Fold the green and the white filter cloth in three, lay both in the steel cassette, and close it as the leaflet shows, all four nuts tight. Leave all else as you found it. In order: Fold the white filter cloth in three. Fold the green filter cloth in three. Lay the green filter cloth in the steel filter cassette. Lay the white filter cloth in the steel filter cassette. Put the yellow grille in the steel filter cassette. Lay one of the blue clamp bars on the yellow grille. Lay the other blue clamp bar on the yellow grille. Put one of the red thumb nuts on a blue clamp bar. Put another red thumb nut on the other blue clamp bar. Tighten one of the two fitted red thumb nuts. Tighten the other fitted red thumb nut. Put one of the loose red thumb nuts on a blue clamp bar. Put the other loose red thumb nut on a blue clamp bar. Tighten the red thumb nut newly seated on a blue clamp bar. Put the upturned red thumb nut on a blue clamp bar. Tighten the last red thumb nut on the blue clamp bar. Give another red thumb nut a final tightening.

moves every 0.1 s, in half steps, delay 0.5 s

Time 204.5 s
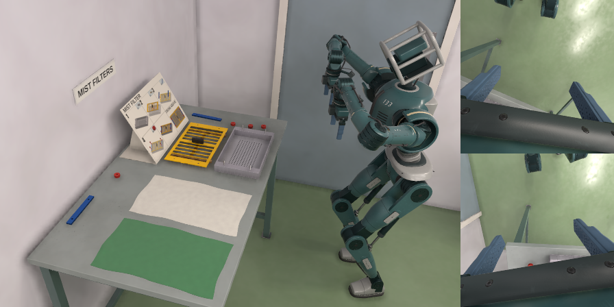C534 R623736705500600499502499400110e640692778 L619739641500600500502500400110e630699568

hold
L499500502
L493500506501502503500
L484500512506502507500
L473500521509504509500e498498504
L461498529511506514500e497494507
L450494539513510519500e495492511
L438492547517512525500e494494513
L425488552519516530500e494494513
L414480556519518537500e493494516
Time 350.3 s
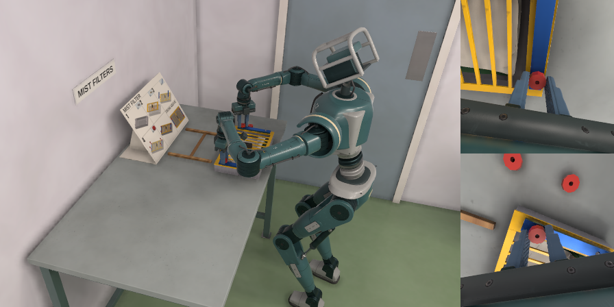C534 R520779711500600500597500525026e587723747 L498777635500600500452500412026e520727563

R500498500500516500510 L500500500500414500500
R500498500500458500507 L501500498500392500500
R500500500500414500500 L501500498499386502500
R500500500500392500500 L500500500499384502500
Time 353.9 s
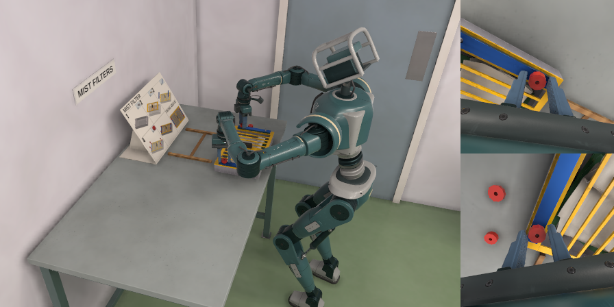C534 R520778711500600500534500406033e587722747 L498776635500600500400500500033e520729563

R500500500500614500500 L500500500501614498500
R500500500500616500500 L502500501501614498500e499496502
R500500500500616500500 L502500501501614498500
R500500500499614502500 L502500501501616498500
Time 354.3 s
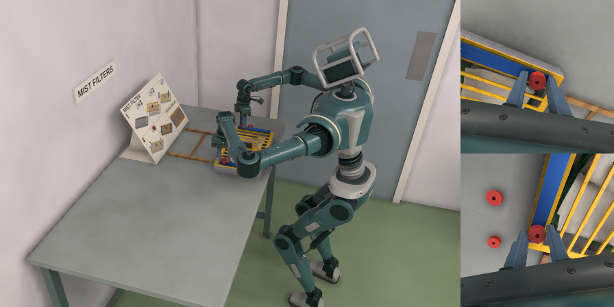C534 R521778711500600500512500401027e587723747 L498776635500600500402500521027e520729563

R500500500501614503500 L502500501499616497500
R500500500502616501500 L503500499499616497500
R500500500499616502500 L503500499499616497500e499496502
R500500500499616502500 L503500499499616497500
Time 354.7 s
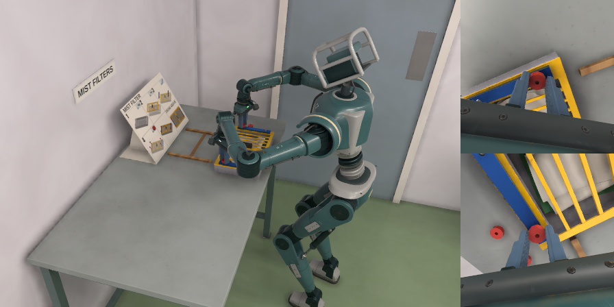C534 R521778711500600500435500424026e587723747 L498776635499600500449500586026e520729563

R500500500499616502500 L501500498499616497500
R500500500501616503500 L501500498499616497500
R500500500501616503500 L501500498501614498500
R500498500502616501500 L501498498501616498500
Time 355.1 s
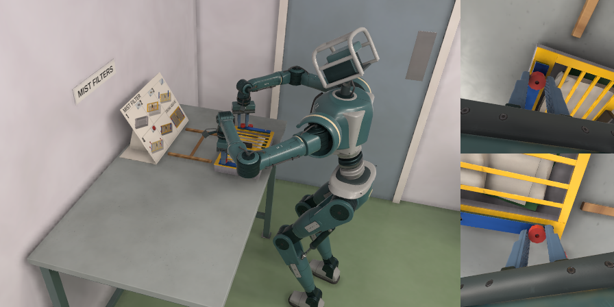C534 R521778711500600500400500497026e587723747 L498777635499600500529500596026e520729563

R500498500502616501500 L501498498501616498500e500490496
R500498500502616501500e501496503 L501498498499616497500
R500498500501614503500 L501498498499614497500
R500498500502614501500 L499498497499614497500
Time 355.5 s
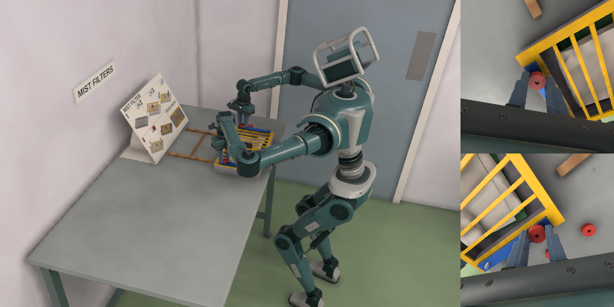C534 R521778711500600500431501572026e587723747 L498777635500600500591500542026e520728564

R500498500502616501500 L499498497499616497500
R500498500502616501500 L499498497499616497500
R500498500502616501500 L499498497499616497500
R500498500502616501500 L499498497499614497500
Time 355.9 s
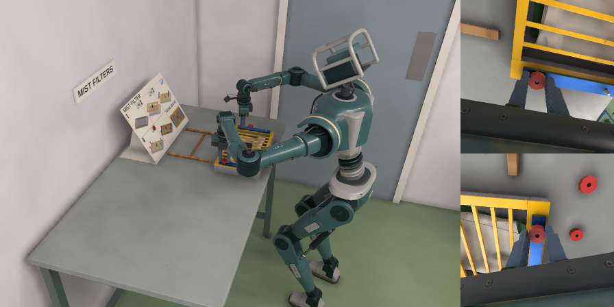C534 R521779711500600499507501600026e587724747 L498777635499600500592501461026e520727563

R500498500500616500500 L498498499498616499500
R500498500500616500500 L498498499500614500500
R500498500500616500500 L498498499500614500500
R500498500500616500500 L498498499500616500500
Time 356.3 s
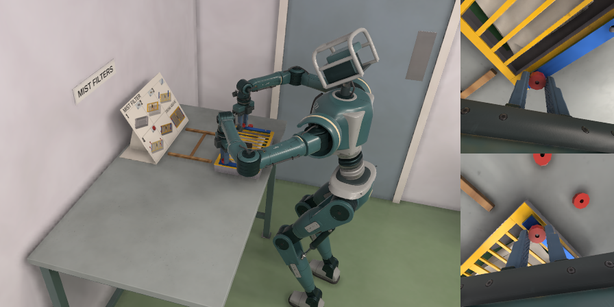C534 R520779711500600500578500562026e587723747 L498777635500600500533501406026e520727563

R500498500502606501500 L498498499501608498500
R500498500502566501500 L500498500500566500500
R500498500500516500510 L500498500500516500510
R500498500499462502507 L500498500500462500507
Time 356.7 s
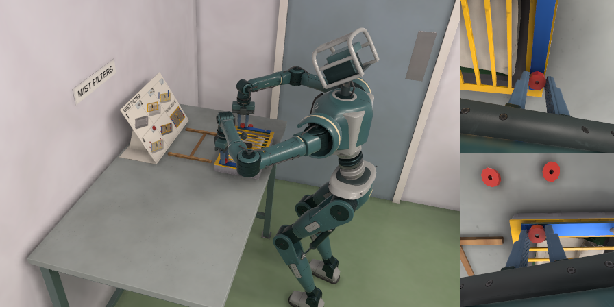C534 R521779711500600500599500483026e587723747 L498777635500600500453500412026e520727563

R500498500500422500500 L500498500500424500500e498496504
R500500500502402501500 L500500500500402500500
R500502500500396500500 L500500500499396502500
R502502501500396500500 L500502500499396502500
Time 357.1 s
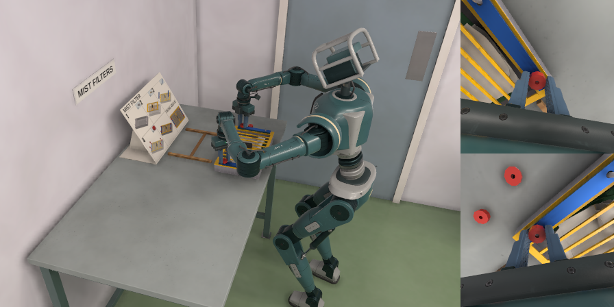C534 R521779711501600500572499430026e587723747 L498777635500600500411500455026e520728563

R502500501501396498500 L500500500500396500500
R500500500501396498500 L500500500500396500500e499498502
R498500499500396500500 L500500500499396502500
R500500500500394500500 L499500502499396502500
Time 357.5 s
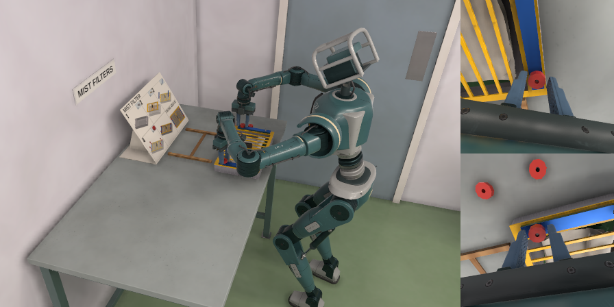C534 R520778711500600500598500479033e587723747 L498776635500600500448500414033e520727563

R500500500500396500500 L500500500500396500500
R500500500500396500500 L500500500500396500500
R500500500500396500500 L500500500499396502500e500496500
R500500500500396500500 L500500500499396502500
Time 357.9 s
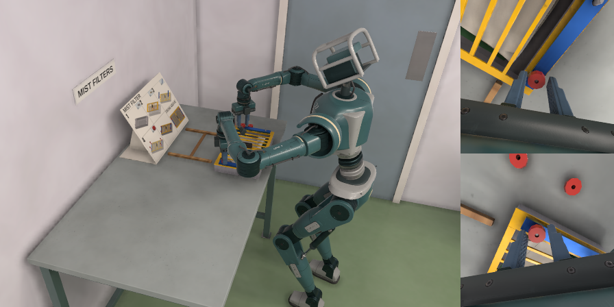C534 R521778711500600500586500551033e587723747 L498776635500600500521500402033e520728563

R500500500501394498500 L500500500499396502500
R500500500501394498500 L500500500500396500500
R500498500500396500500 L500500500500396500500
R500500500500396500500 L503500499499396502500
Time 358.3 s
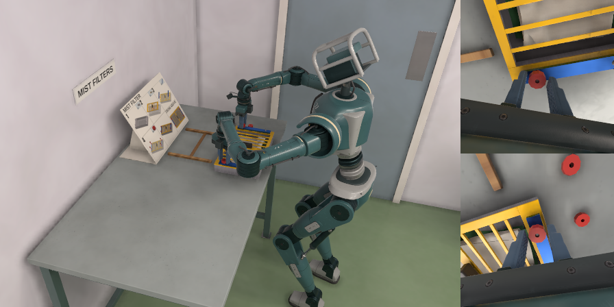C534 R521778711500600500527500596033e587723747 L498776635500600500582500443033e520728563

R500500500500396500500 L500500500499396502500e500498500
R500500500501394498500 L500500500499396502500
R500500500501404498500 L500500500499404502500
R500500500500440500500 L500500500500440500500
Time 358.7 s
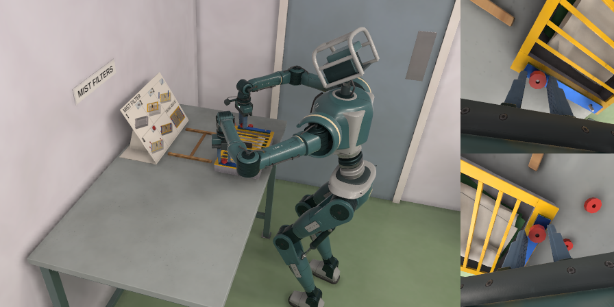C534 R521778711500600500453500588033e587722747 L498776635500600500599500515033e520728564

R500500500498486499483 L500498500500486500483
R499500502500538500500 L500500500500538500500
R500500500500578500500 L500500500500578500500
R500500500500598500500 L500500500501596498500
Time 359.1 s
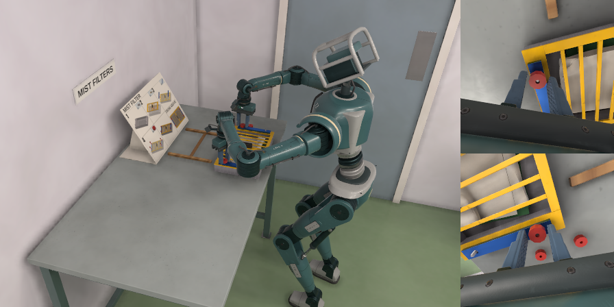C534 R521778711500600500405500532033e587722747 L498776635500600500562500578033e520728563

R500500500500602500500 L500500500501602498500e500492496
R500500500499602502500e501500503 L500500500501602498500
R500500500499604502500 L500500500501604498500
R500500500502604501500 L500500500501602498500
